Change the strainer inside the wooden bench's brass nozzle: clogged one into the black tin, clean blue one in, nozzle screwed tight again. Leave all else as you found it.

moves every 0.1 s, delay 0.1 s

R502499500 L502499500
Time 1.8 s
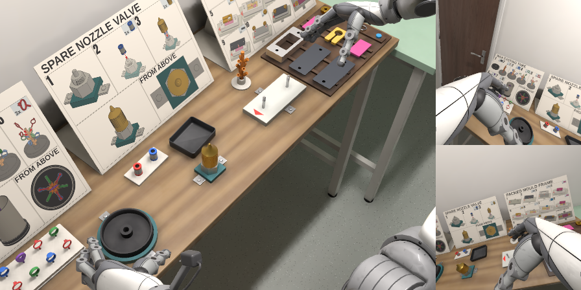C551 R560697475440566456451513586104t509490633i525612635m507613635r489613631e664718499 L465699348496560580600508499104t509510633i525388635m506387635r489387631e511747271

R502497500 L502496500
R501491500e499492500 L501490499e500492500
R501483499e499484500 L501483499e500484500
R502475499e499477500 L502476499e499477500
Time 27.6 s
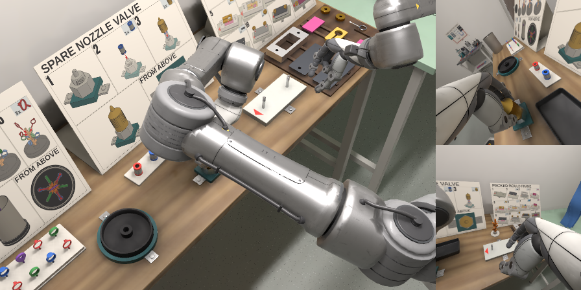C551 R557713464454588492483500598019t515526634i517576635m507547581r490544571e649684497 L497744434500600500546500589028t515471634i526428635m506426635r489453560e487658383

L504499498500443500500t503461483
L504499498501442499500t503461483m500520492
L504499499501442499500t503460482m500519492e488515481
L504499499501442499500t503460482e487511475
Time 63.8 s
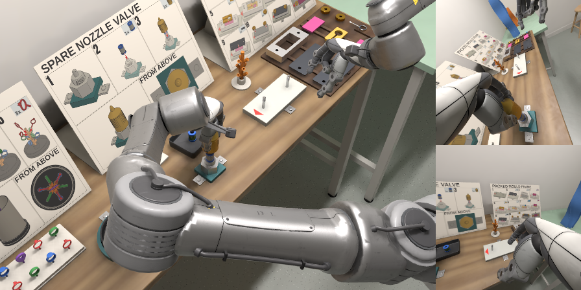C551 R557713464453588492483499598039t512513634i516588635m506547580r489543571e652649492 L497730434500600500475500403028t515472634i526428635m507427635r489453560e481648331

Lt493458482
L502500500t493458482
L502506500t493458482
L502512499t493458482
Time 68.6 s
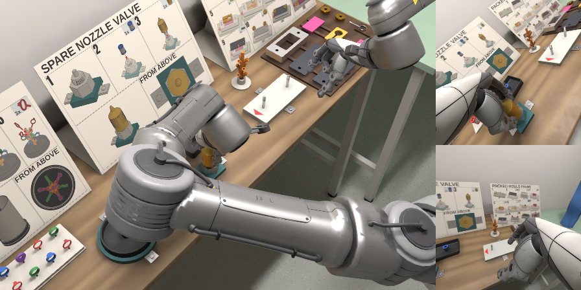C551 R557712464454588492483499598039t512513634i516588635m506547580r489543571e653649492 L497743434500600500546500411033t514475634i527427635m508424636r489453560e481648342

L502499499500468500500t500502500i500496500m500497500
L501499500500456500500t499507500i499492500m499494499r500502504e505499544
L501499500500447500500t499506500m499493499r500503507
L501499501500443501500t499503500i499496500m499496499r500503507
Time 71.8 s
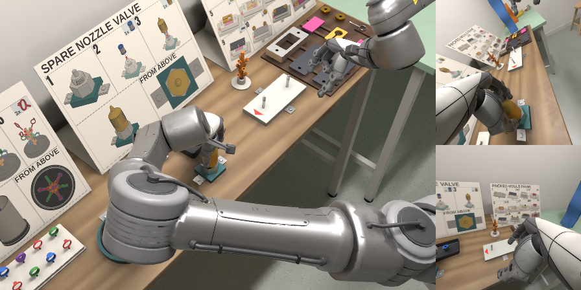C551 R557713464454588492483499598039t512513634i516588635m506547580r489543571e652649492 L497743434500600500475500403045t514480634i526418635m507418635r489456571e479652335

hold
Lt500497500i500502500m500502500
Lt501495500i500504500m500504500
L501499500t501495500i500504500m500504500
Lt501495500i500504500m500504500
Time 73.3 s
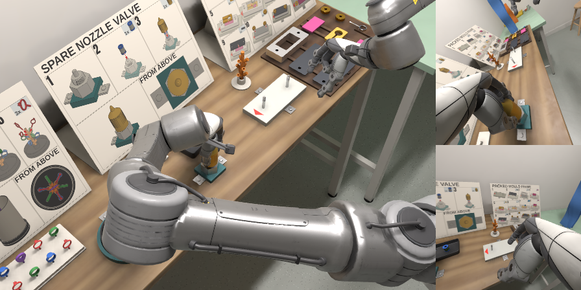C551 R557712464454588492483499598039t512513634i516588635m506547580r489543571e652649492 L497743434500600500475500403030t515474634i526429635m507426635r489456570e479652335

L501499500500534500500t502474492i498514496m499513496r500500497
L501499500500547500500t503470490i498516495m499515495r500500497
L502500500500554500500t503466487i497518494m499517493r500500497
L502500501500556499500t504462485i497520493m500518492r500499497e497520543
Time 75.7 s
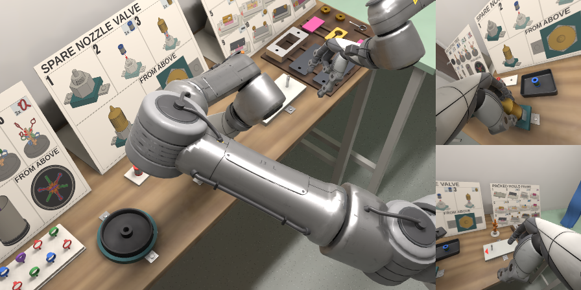C551 R557712464454588492483499598039t512513634i516588635m506547580r489543571e652649492 L497743434500600499599500485028t515472633i527429635m507426635r489454560e484650369

L503499499501558500500t503461483
L503499499501558500500t503461483e493500447
L503499499501551499500t503461483
L502498499501530499500t503461483
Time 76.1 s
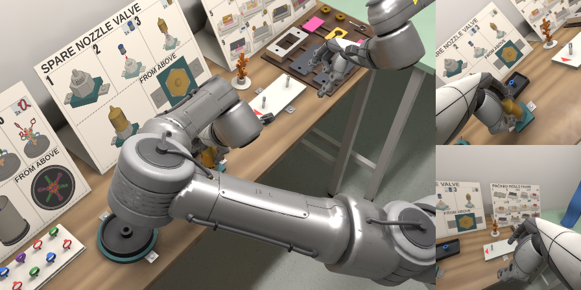C551 R557712464454588492483499598039t512513634i516588635m506547580r489543571e652649492 L497744434499600499557500418028t515472633i527429635m507426635r489454560e480648347

Lt503461483
Lt503462484
Lt502469489i496517495m499516494
Lt501481495i497510497m499510497
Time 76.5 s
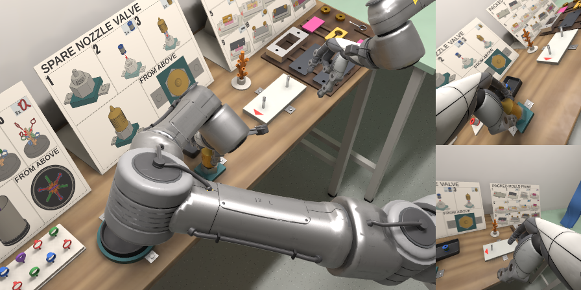C551 R557713464454588492483499598039t512513634i516588635m506547580r489543571e653649492 L497743434500600500542500409028t515472633i527429635m507426635r489454560e480648341

L502498500500499500500t500495499i500503499m500503499
L502499500500498500500t500500499i501500500m501500500
L502499500500495500500t500500499m501499500
L502499499500490500500i500499500
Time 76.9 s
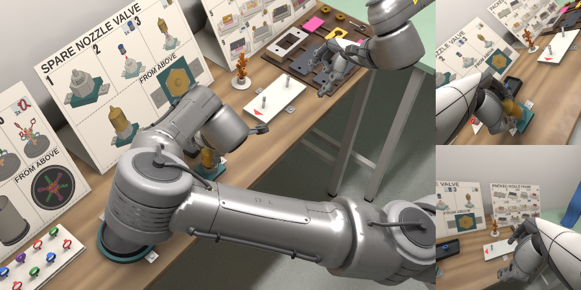C551 R557712464454588492483499598039t512513634i516588635m506547580r489543571e652649492 L497743434500600500544500410032t515474633i527428635m507425635r489454560e480648341

L502499499500480500500t500499500i500499500m500499500
L502499500500469500500t500503500i500496499m500497499
L502499500500456501500t499508501i499492500m500493500r500502504e505499545
L501499500500447501500t499507501i499491500m499492500r500501506
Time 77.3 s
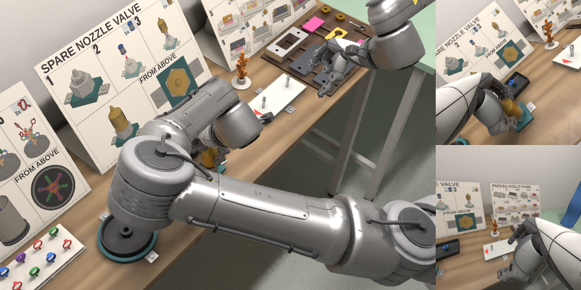C551 R557712464454588493483499598039t512513634i516588635m506547580r489543571e652649492 L497743434501600500572499430036t514476633i528425635m507422635r489454560e480649346

L501498501499444501500t499503501i498495501m499495501r500501507
L501499501499443501500i499499500m499500500r500501506e513506557
L502499500499443501500i499501500m500503500r500501505
L502499500499443501500t500499500r500501504
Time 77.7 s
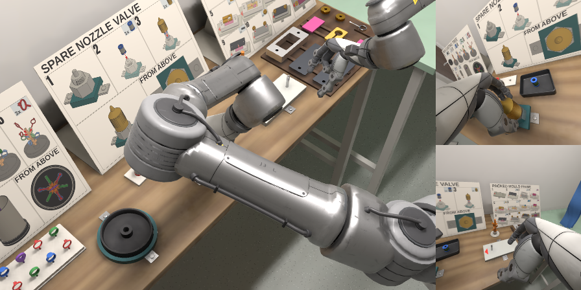C551 R557713464454588493483499598039t512513634i516588635m506547580r489543571e652649492 L497743434501600501600499503047t513480634i526418635m506416635r489456568e484650367

L501499499499443500500
L501499499499443500500e507518528
L501500499499443500500
L501500500499443500500e505513517
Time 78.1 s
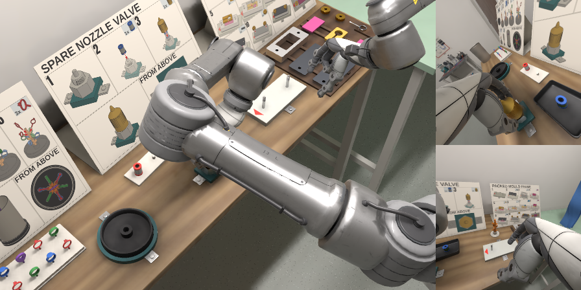C551 R557712464454588493483499598039t512513634i516588635m506547580r489543571e652649492 L498743434500600501566500575045t514480634i526418635m507419635r489456571e487656381

L501500499500443500500e502511509
L500498500500443500500
L500499499500443499500
L500500499500443499500e490516487
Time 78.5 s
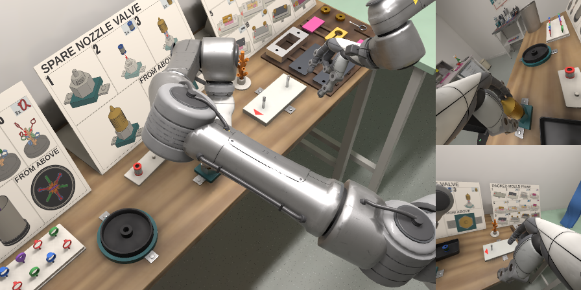C551 R558712464454588492483499598039t512513634i516588635m506547580r489543571e652649492 L498743434500600500491500600045t514480634i526419635m507419635r489456571e487661384

L500500499501443500500
L500499499501443500500
L501499499501443499500
L500499499501443499500
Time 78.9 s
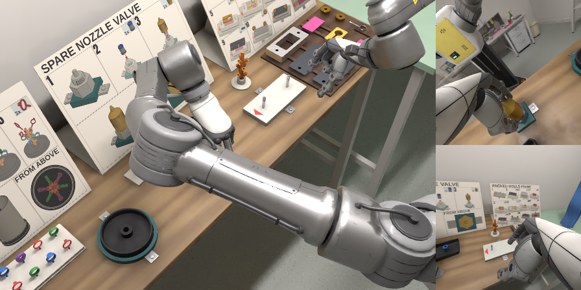C551 R557712464454588492483499598039t512513634i516588635m506547580r489543571e652649492 L498743434499600499422500562045t514480634i526419635m507419635r489456571e482666376

L500499499501443499500
L500498499502443499500
L501498499502443500500
L501498499502443500500
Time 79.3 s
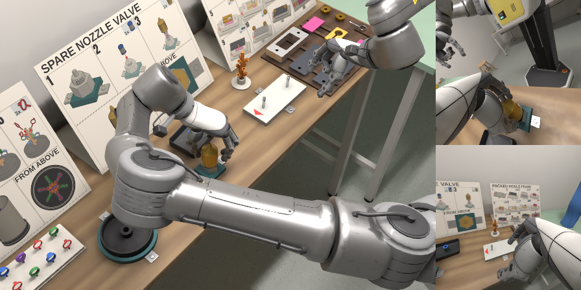C551 R557712464454588492483499598039t512513634i516588635m506547580r489543571e652649492 L497744434499600499401499486045t514480634i526419635m507419635r489456571e477667357

L501498499502443500500
L501498499502444499500
L501498500502447500500e506476475
L501498500502451500500
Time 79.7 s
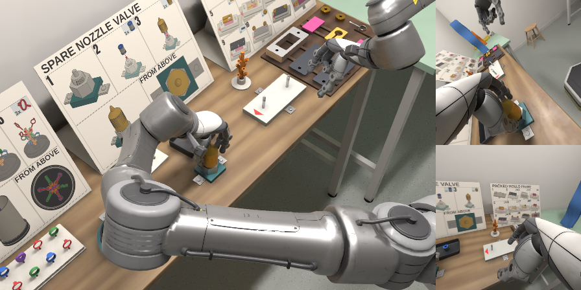C551 R557712464454588492483499598039t512513634i516588635m506547580r489543571e653649492 L497744433500600499441499419045t514480634i526419635m507419635r489456571e477662338

L502497501502467500500
hold
hold
L500499499
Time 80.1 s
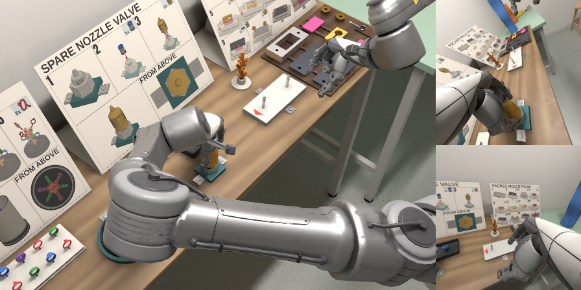C551 R558712464454588492483499598039t512513634i516588635m506547580r489543571e653649492 L498743434500600500475500403045t514480634i526419635m507419635r489456571e479652336

hold
hold
Lt500498500i500503500m500503500
Lt501495500i500505500m500505500
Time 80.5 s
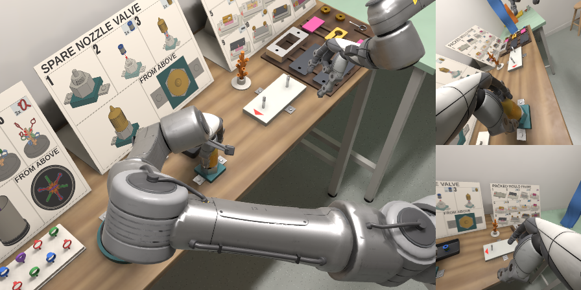C551 R557712464454588492483499598039t512513634i516588635m506547580r489543571e652649492 L497743434500600500475500403045t514480634i526419635m507419635r489456571e479652335

L501499500500499500500i500505500m500505500
Lt501496500i500505500m500505500
Lt500501500i500505500m500505500
L502499499t500501500i500505500m500505500
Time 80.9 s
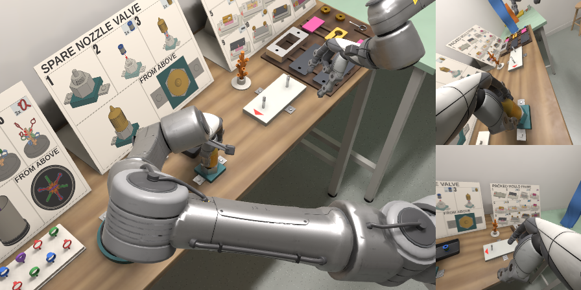C551 R557712464454588492483499598039t512513634i516588635m506547580r489543571e652649492 L497743434500600500476500403035t514476634i526425635m507425635r489456571e479651335

Li500505500m501500500
Li500505500m500499500
Lt501486497i499506498m500507497r500500499
Lt503472492i498512496m499514495r500500497
L501499499500506500500t504464487i497517493m499519492
L501499500500520500500t503470490i498515495m499516494r500500497
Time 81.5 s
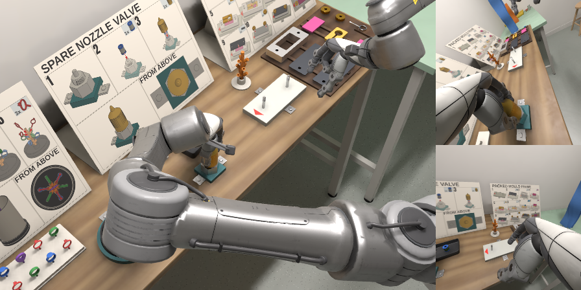C551 R557712464454588492483499598039t512513634i516588635m506547580r489543571e652649492 L497743434500600500476500403030t515474634i526429635m507427635r489456570e479651335

L501499500500535500500t503468489i498517494m499517493r500500497
L501499500500548500500t503464487i498519494m499519493r500500497
L501499500500555500500t504460484i497521493m499521491r500500497
L501499501500557500500t504458483i497522492m500522491r500499497e498517545
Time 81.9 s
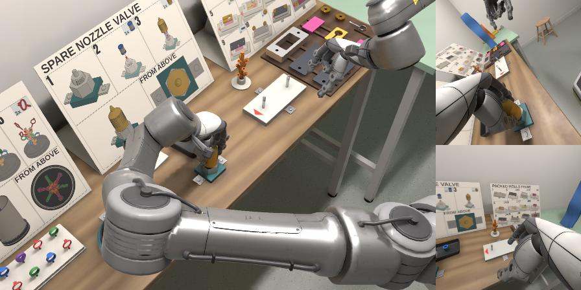C551 R557712464454588493483499598039t512513634i516588635m506547580r489543571e652649492 L497743433500600500436499423029t515473634i526430635m506427635r489456566e477662337

L501499501500557500500t504458483r500499497
L502499502500557500500t504458483r500499497
L502499501499557500500t504458482i496521492
L502499502499558501500t504458482r500499498
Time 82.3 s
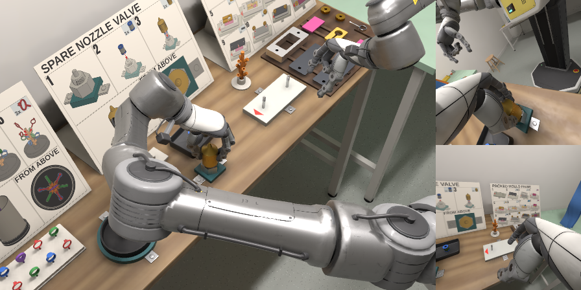C551 R557712464454588493483499598039t512513634i516588635m506547580r489543571e652649492 L497743433500600501400500493028t515474634i527431635m508428635r489455562e476668354

L503499502499558501500t504458482
L503499502499558501500t504458482r500498499e517496548
L504499502499557501500t504458482
L504499502499557502500t504458482
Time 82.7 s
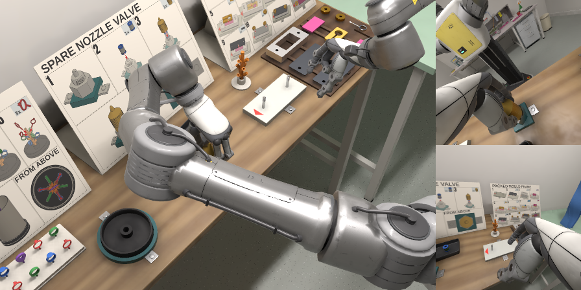C551 R557712464454588493483499598039t512513634i516588635m506547580r489543571e652649492 L497744433501600501427500569028t515474634i526430635m508428635r489454560e481668373

L504499502499558501500t504458482
L505499502499558501500t504458482e514485522
L505499501500558501500t504458482e511481513
L505499501500558501500t504458482m498522490
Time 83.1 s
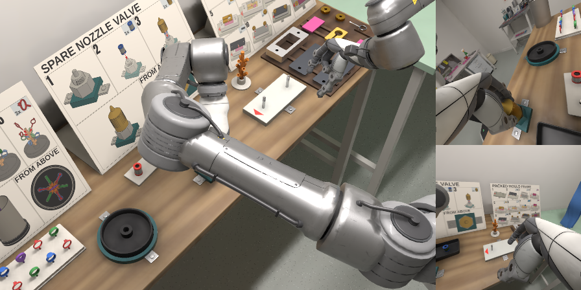C551 R557713464454588492483499598039t512513634i516588635m506547580r489543571e652649492 L496744433501600500510500600028t515473634i526430635m508428635r489453560e487661384

L505498501500558501500t504458482
L505498500500558501500t504459482
L505499499500558501500t504459483
L505498499500557501500t504459483e496483479
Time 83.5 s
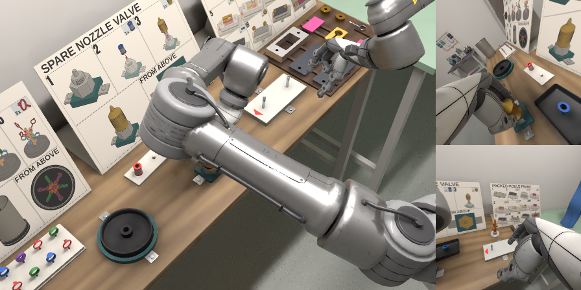C551 R557713464454588492483499598039t512513634i516588635m506547580r489543571e652649492 L496744434500600500573500568028t515473634i526429635m507427635r489453560e487655381

L505498499500557500500t504459483e493484470
L504499499500558500500t503459483e490488462
L504498498500558500500t503460483e488493453
L504498498500558500500t503459483e489496448
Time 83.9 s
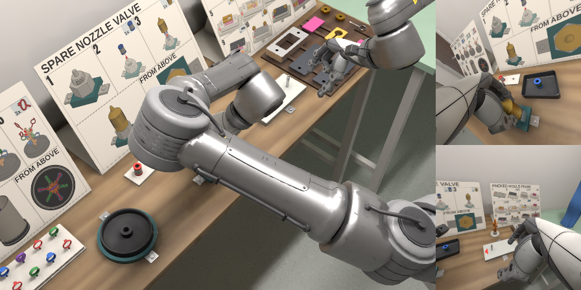C551 R557713464454588492483499598039t512513634i516588635m506547580r489543571e652649492 L497744434500600500600500493028t515473634i526429635m507427635r489453560e484649369

L503499498500557500500t503459483e490499446
L503499498500557500500t503459483
L502499498501549499500t503459483
L502498498501529499500t503459483
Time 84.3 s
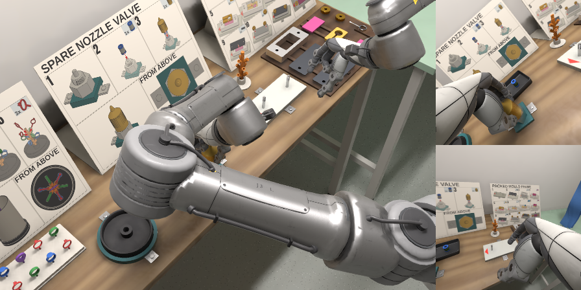C551 R557712464454588492483499598039t512513634i516588635m506547580r489543571e652649492 L497744434499600498563499423028t515473634i526429635m507427635r489453560e481648348

Lt503459483
Lt503459483
Lt503459483
Lt501474492i498513496m499514495
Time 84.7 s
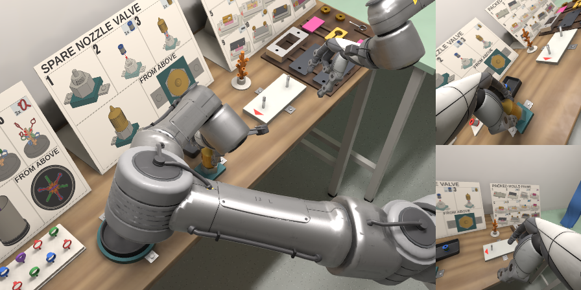C551 R557713464454588492483499598039t512513634i516588635m506547580r489543571e652649492 L497744434500600499542500409028t515473634i526429635m507427635r489453560e480648341

L502498499501499500500t500496499i500502499m500503499
L502498499500497500500t500501500i500499500m500499500
L501499499500495500500
L501499499500489500500t500501500i499500500
